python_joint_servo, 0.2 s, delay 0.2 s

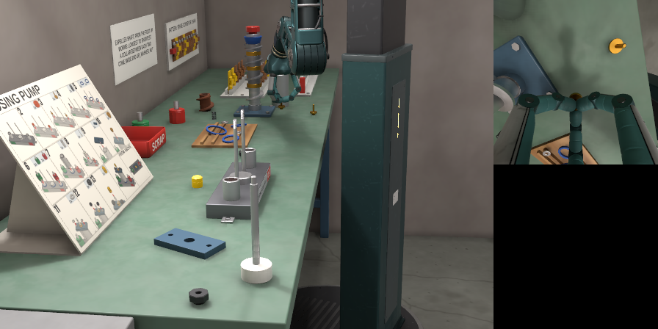R joints 55 -13 121 11 -71 161, 253 -220 48, -2 0 -100, -80 60 2, 2, tips 0 -9 135, 8 5 135, -8 5 135. Torso joints 737. Base. Camera -621 1630 477, 46 -84 -29, -88 -47 -3
arm.servo_j([0.969, -0.232, 2.120, 0.200, -1.242, 2.816])
arm.gripper.move(0.002)
arm.move_thumb(0.000, -0.009, 0.135)
arm.move_index(0.008, 0.005, 0.135)
arm.move_middle(-0.008, 0.005, 0.135)
torso.move(0.737)
base.move(0.000, 0.000, 0.000)

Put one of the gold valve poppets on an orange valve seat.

arm.servo_j([0.779, -0.308, 2.344, 0.229, -1.530, 2.750])
arm.gripper.move(0.000)
arm.move_thumb(0.000, -0.006, 0.133)
arm.move_index(0.003, 0.002, 0.132)
arm.move_middle(-0.003, 0.002, 0.132)
